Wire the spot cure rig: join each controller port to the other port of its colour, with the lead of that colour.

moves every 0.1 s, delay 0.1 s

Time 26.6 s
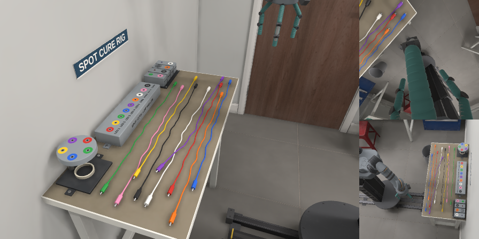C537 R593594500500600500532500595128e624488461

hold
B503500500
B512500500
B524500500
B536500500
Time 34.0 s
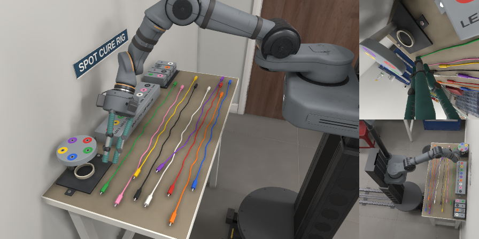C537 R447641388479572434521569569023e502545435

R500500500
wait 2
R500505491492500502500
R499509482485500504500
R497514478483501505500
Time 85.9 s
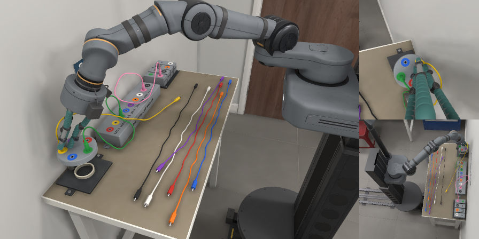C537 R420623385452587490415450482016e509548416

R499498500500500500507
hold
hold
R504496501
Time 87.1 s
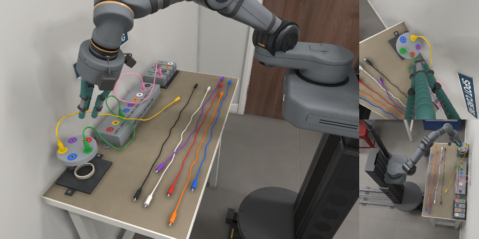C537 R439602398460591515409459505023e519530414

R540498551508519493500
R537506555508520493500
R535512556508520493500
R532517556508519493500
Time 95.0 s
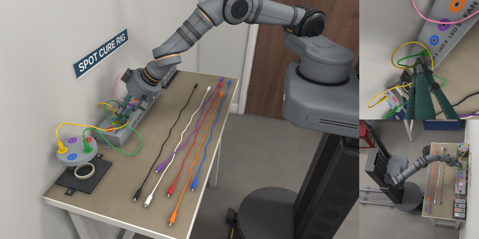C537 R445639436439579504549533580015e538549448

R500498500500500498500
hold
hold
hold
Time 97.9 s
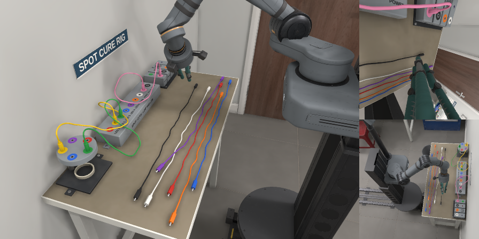C537 R507633500519580556442463573023e531528461

R504519511506492492500
R501510505503496497500
R500503501
hold
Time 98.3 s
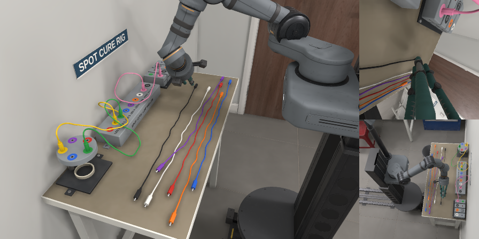C537 R509641505522572566429465561023e524538459

hold
hold
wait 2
R506505507507500497500
R512510514515500495500
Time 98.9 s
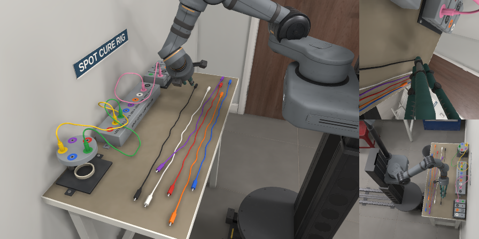C537 R509641506522571567429465561023e523540458

R513514518518500495500
R514516519517500495500
R513518518513500496500
R509518514509499497497
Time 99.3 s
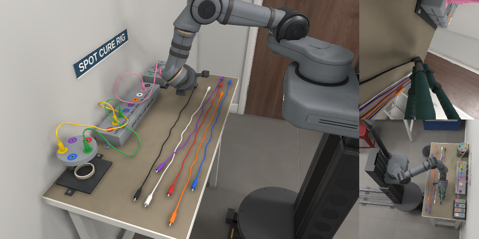C537 R515647512527553581426458552023e517553455

R504514507
R501509501
R500505500
R500505500499500500490
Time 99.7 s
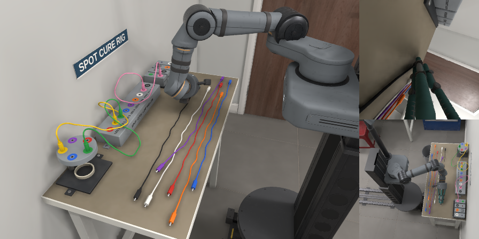C537 R517652516528545585425455548020e515563455

R500506500499500500490
R499506500498499500495
R499505500498499500500
hold
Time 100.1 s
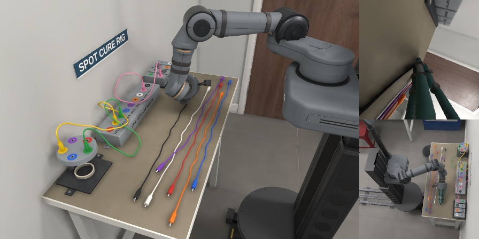C537 R518652516528544585425455548016e515564455

hold
hold
hold
R499496502491505508490
R499486503484511516500
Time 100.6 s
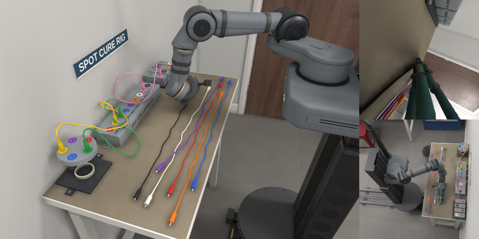C537 R518652516528544586425455548016e515564455

R499475504481514520500
R497468504482513520500
R493463506482513519500
R488462509482513518500
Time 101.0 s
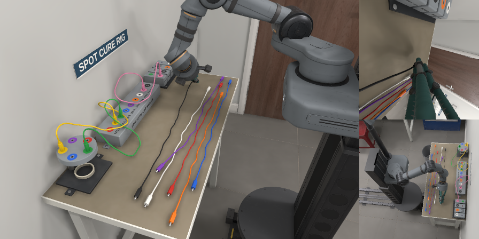C537 R517643518525570566448452570015e527539468

R483463512482514519500
R479464514483513519500
R474468516483513519500e531482528
R470472518483513520500
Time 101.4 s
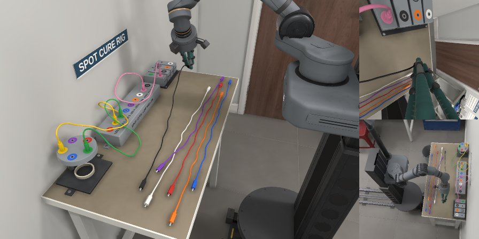C537 R510627522513590541476463590015e543521481

R467479519482512520500
R464487520482512520500
R463500519483513520500
R465511517483513521500
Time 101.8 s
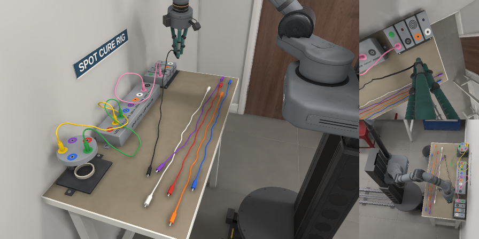C537 R496618530492598515503485599015e550521493

R474521513483512521500
R484527509484512520500
R492525505488510516500
R497520502492507511500
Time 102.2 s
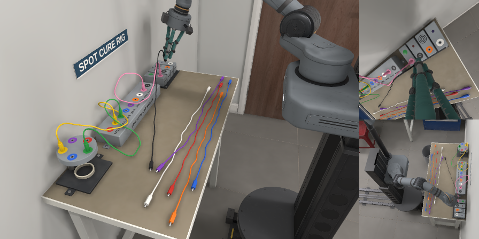C537 R485626536465594495522513597015e552531507

R499512499
R500506499
hold
hold
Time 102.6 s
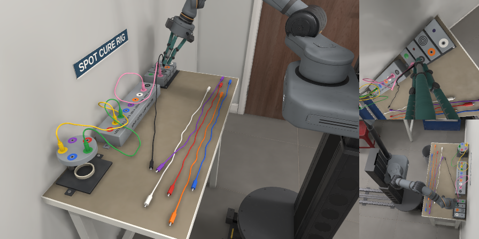C537 R484632536456589491526522594015e555535511

hold
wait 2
R500505500499500500500
R499509500498500501500
R499510500
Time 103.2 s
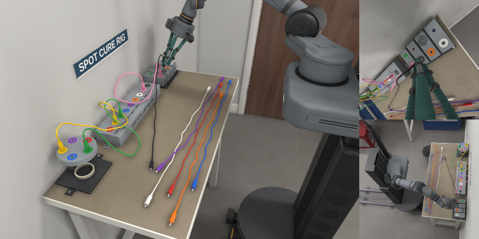C537 R484633536456589491526523594015e555536511

R500508500
R500507500
R500508500
R500508500
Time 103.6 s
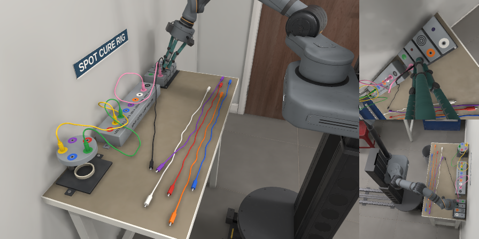C537 R484637536455589490526524594015e555538512

R501510500
R502513500
R502515501
R502515501
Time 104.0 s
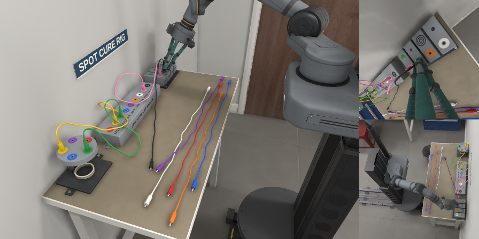C537 R484638536453588490525524594015e555540513

R502513500
hold
hold
R502508500
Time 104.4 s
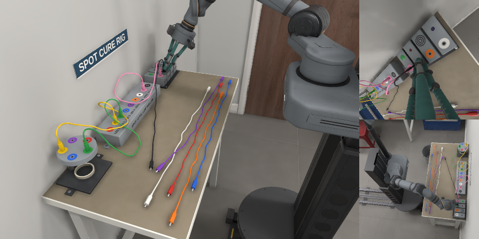C537 R484639536453587490525525594015e555541513

R501504500500500497507
R500501500
R500499500
hold
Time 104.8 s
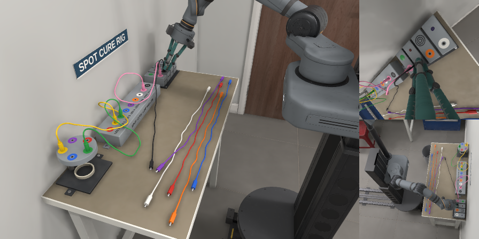C537 R484639536455589490526524594016e555540513

hold
R500499500
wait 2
R500499500500500500510
R500499500500500500508
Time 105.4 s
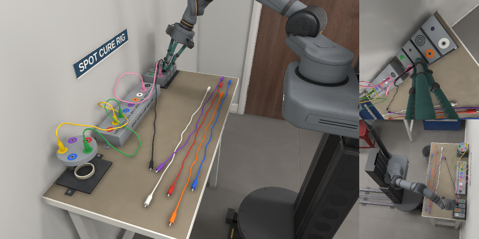C537 R484639536455589490526524594016e554540512

R500499500
hold
R503495500
R508484500
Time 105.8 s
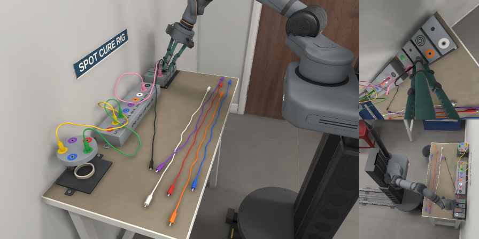C537 R484638536455589490526524594024e555539512

R514474499498498499500
R517469495496496498500
R517467486494495497500
R516466474493495496500
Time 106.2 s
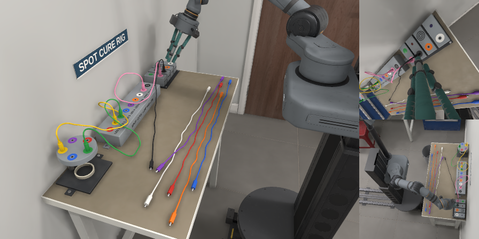C537 R490627534457589485523527594024e559532512

R514468460493494496500
R509475447493494496500
R504484440493494495500e500485477
R499491435492494495500e496490477
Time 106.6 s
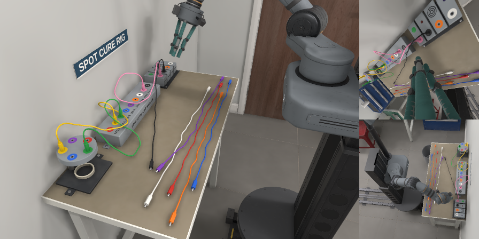C537 R495614516463589473517535592024e563522505

R495496434492494496500e491492477
R492500433492494496500e486495477
R490505433493494496500e483501478
R489507434493494496500
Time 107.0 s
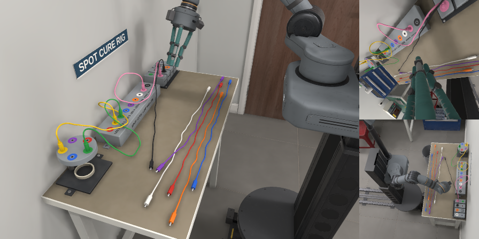C537 R492613487471588461512543589024e560518494

R488509435492494496500
R486511436493494497500
R485513437493495497500
R486515438493495497500
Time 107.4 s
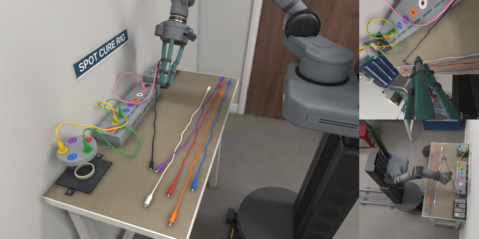C537 R486617459480585450507552585024e550521484

R486517441493495497500
R485518443493495497500
R485520446493495497500
R485522450493495497500
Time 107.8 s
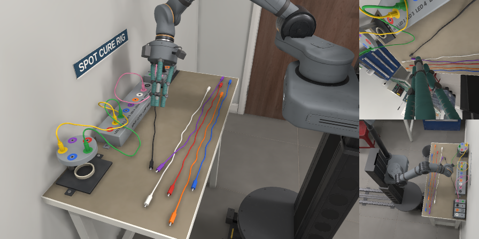C537 R480625433489580441503560580024e536528474

R487523457493495497500
R490524465493495498500
R493523474494496498500
R495522482496497499500
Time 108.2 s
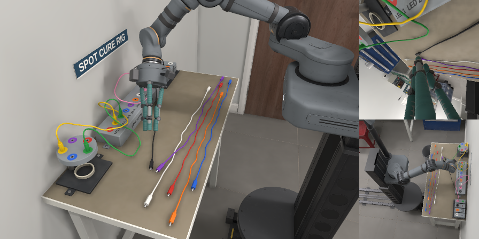C537 R475635414498574432500568574024e523541465

R496516489498499500500
R499508495
R500503500
hold
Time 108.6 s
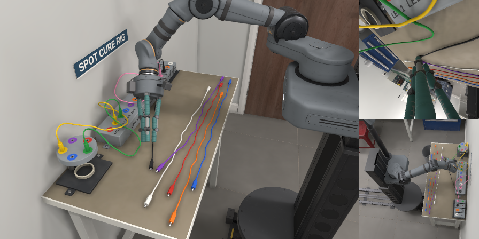C537 R474641410501572430500570572024e518549462

hold
hold
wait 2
R502504492492500500500
R504509483485500500500
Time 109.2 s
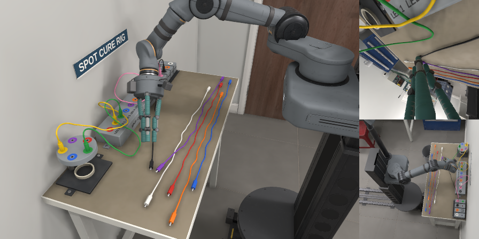C537 R474641410500572430500570572024e518549462

R504514480482500500500
R505517478482501500500
R504518481486501500500
R503518486491500500496
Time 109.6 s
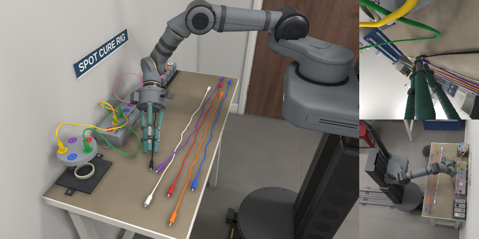C537 R476647402500553415500585553024e516564464

R501514492495500500500
R500509497
R500505500
hold
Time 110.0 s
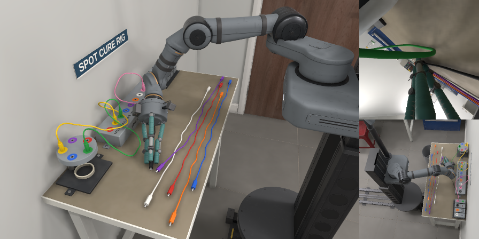C537 R477652398500544410500590544020e514574463

hold
R500503500501500500493
hold
R500504500
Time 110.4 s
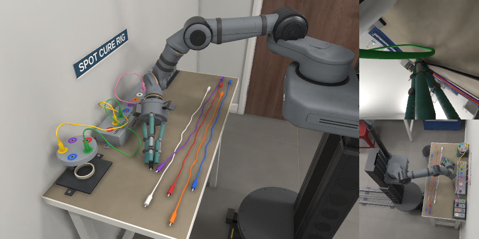C537 R477652398500544410500590544019e514574463

hold
hold
hold
R499503500501500501507
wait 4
R499490503510496505490
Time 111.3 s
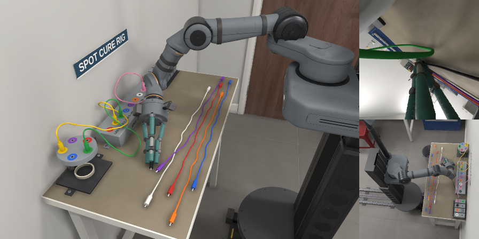C537 R477653398500544410500590544016e514574463

R500476507519492509500e509447490
R501465516521490510500e515440493
R501462527521490510500e516441497
R499463541520490510500e517446504
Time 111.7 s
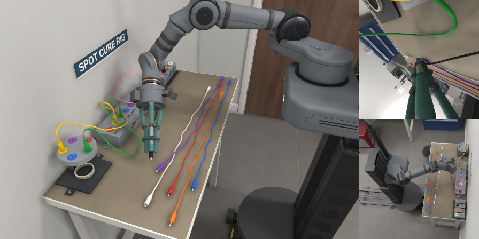C537 R477640405502568427481572567015e520550461

R498465551521489510500
R498469560521489509500
R498473564521490509500
R497477567521490510500
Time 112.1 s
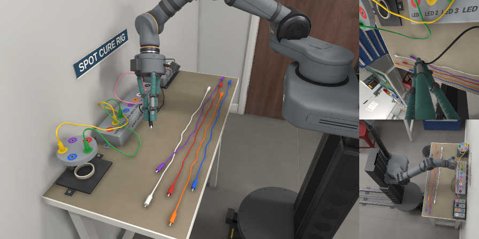C537 R476626429499587451460544580015e528532465

R496481569521490510500
R495484570522490510500
R494487570522491510500
R493491571522491510500
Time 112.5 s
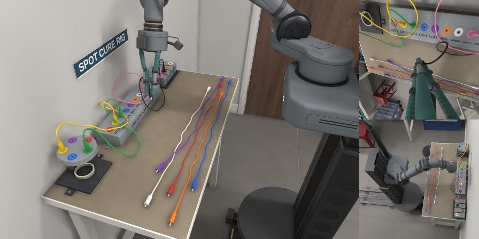C537 R474618459489597479444511582015e536523470

R492495571521490510500
R491500569521490510500e513499513
R490506566522491510500e512503511
R489516556522491511500e508507507
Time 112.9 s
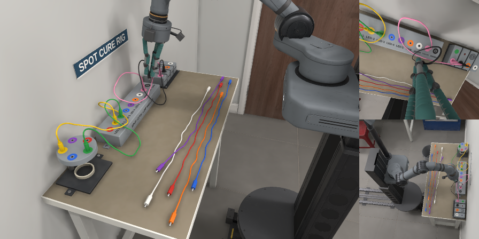C537 R471618485478597503434482573015e540522474

R489525543521491510500e503512503
R491528524516493508500e500516499
R495527509509496505500e498517498
R498518502504498503500e498512499
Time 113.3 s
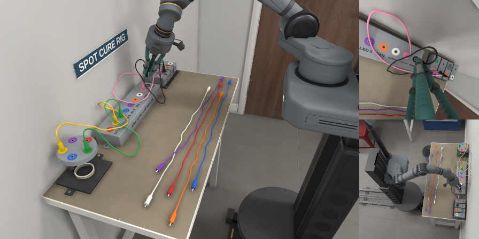C537 R467628500464590524430457557015e542527476

R499507500e499505500
R500501500e500503501
Re500503501
R500501500
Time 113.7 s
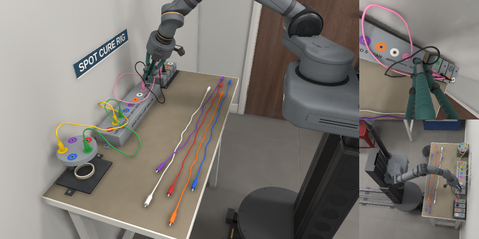C537 R466631501462589526430454555015e541530476

hold
hold
hold
hold
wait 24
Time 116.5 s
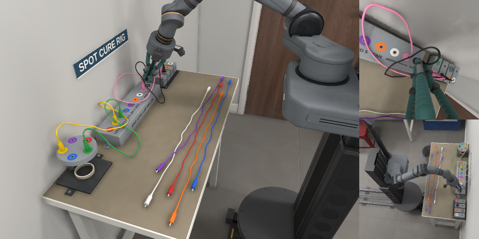C537 R466632500462589526430455555015e541531476

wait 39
R500504500499500498500
R500508499499500497500
R499509499499500498500
R500508500
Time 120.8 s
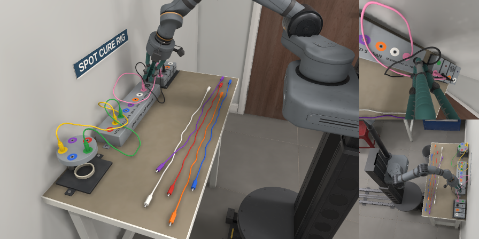C537 R466633500464590525429457556015e540531477

R500507501
R500508500
R500509500
R501511499
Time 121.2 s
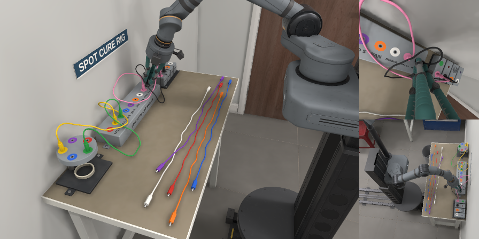C537 R466636500465590524429457556015e538533477

R501513499
R502515499
R502515499
R502514498
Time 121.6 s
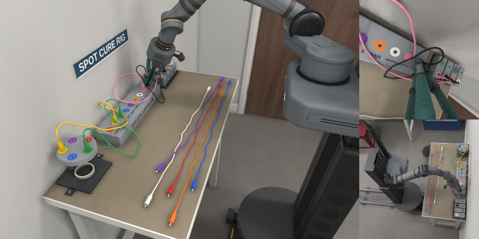C537 R467638500463590525430456556015e539535477

hold
R501513499
R501509499
R500504500498500497508
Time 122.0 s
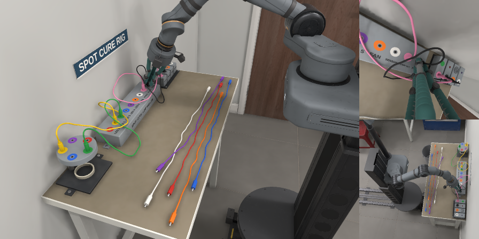C537 R467638500463589526430455555015e539535477

R500502500
R499500500
R499499500
hold
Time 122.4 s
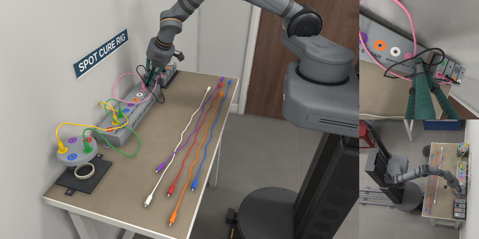C537 R467638500465591524429458556016e538534477

hold
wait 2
R499499500501500500510
R499499500501500500508
hold
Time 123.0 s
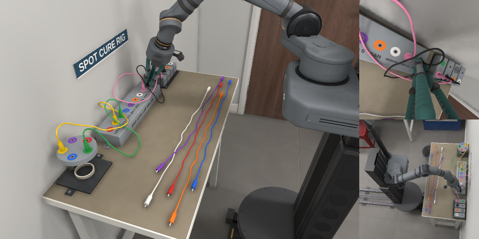C537 R467638500466591524429458556016e538534477

hold
R503495498499501500500
R508484495497502500500
R513472490493507499500
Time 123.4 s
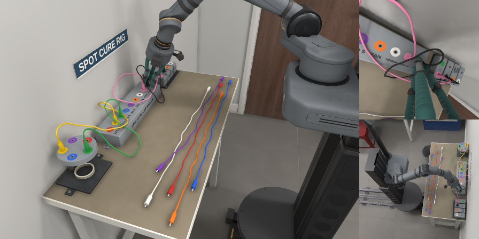C537 R467636499465591524429458557024e540531476

R517464484486514497500
R520462473481518496500
R523462462480519496500
R526468452480519496500
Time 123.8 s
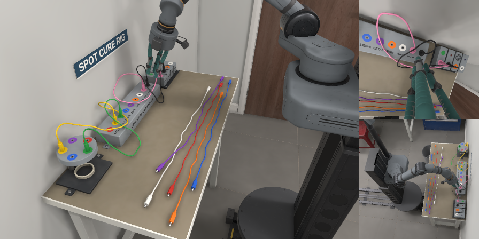C537 R473622493471595513440471575024e545521476

R526476443479520496500
R524487437479520495500
R521496434479519495500e513496489
R517505433479519495500
